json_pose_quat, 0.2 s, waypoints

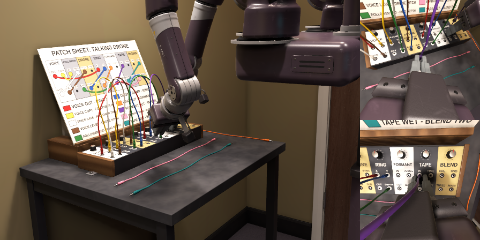R 531 -107 66, 31 5 -95, 18 -98 0, 16. L 435 76 105, 69 -37 -62, -46 -89 1, 6. Base. Camera -299 953 409, 58 -78 -24, -80 -59 -3
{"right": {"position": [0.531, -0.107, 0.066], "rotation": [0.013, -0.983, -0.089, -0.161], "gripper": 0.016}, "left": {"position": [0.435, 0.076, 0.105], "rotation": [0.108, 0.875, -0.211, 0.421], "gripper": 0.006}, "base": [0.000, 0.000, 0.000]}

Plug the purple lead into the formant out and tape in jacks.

{"right": {"gripper": 0.021}, "left": {"gripper": 0.000}}
